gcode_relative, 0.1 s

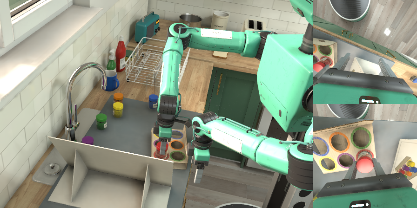R 578 -6 102, 0 1 -100, 21 98 1, 47. L 508 200 164, 1 0 -100, 20 98 0, 90. Base. Camera 935 1098 1071, -23 -81 -55, -97 21 9

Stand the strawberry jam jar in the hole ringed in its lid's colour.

T1 G91 G1 X0.1 Y0.9 Z-7.8 A0.0 B-0.4 C0.0 S57.1
